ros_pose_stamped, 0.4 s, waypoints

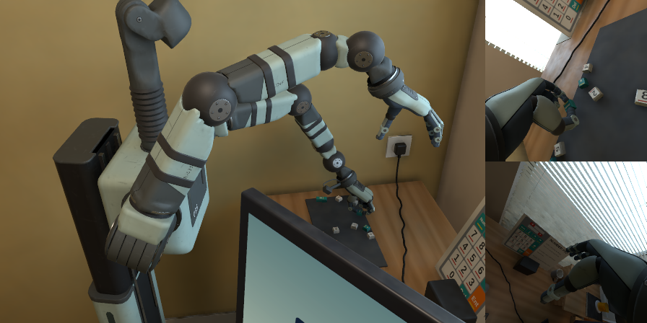R 563 15 564, 0 0 -100, 100 0 0, 81, tips 13 -10 103, 18 89 104, 3 90 105, -11 90 102. L 533 412 30, 1 0 -100, -97 25 -1, 6, tips 14 -25 91, 15 -51 92, 5 -37 56, -8 -34 50. Base. Camera 402 -822 1065, -16 81 -56, 99 16 -6
right_pose: {position: {x: 0.5626, y: 0.0152, z: 0.5644}, orientation: {x: 0.707, y: 0.707, z: -0.002, w: 0.000}}
right_gripper: {position: 0.0806}
right_thumb: {thumb_x: 0.0125, thumb_y: -0.0103, thumb_z: 0.1033}
right_index: {index_x: 0.0178, index_y: 0.0890, index_z: 0.1043}
right_middle: {middle_x: 0.0033, middle_y: 0.0896, middle_z: 0.1053}
right_ring: {ring_x: -0.0106, ring_y: 0.0899, ring_z: 0.1022}
left_pose: {position: {x: 0.5329, y: 0.4122, z: 0.0296}, orientation: {x: -0.610, y: 0.792, z: -0.006, w: 0.004}}
left_gripper: {position: 0.0061}
left_thumb: {thumb_x: 0.0144, thumb_y: -0.0254, thumb_z: 0.0907}
left_index: {index_x: 0.0155, index_y: -0.0510, index_z: 0.0920}
left_middle: {middle_x: 0.0055, middle_y: -0.0371, middle_z: 0.0559}
left_ring: {ring_x: -0.0082, ring_y: -0.0340, ring_z: 0.0504}
base: {forward: 0.0000, left: 0.0000, turn_left: 0.000}

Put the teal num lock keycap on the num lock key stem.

right_pose: {position: {x: 0.5621, y: 0.0147, z: 0.5645}, orientation: {x: 0.707, y: 0.707, z: -0.001, w: 0.000}}
left_pose: {position: {x: 0.4686, y: 0.3470, z: 0.0510}, orientation: {x: -0.392, y: 0.920, z: -0.001, w: 0.003}}
left_gripper: {position: 0.0000}
left_thumb: {thumb_x: 0.0149, thumb_y: -0.0322, thumb_z: 0.0881}
left_index: {index_x: 0.0165, index_y: -0.0440, index_z: 0.0887}
left_middle: {middle_x: 0.0055, middle_y: -0.0371, middle_z: 0.0535}
left_ring: {ring_x: -0.0082, ring_y: -0.0345, ring_z: 0.0478}
base: {forward: 0.0003, left: 0.0001, turn_left: 0.000}
